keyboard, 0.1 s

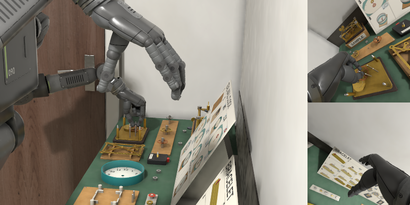R -19 187 714, 0 100 0, 99 0 -13, 96, tips 15 -12 123, 21 106 124, 4 106 125, -13 107 122, -28 104 102. L -55 567 1646, 5 100 4, -100 6 -2, 0, tips 17 -37 124, 17 -56 125, 6 -44 68, -10 -42 60, -21 -40 54. Base. Camera 621, 1 28 96, 100 -2 0

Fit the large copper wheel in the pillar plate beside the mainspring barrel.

L> r10 z2 thumb 0 2 0 index 0 -1 0
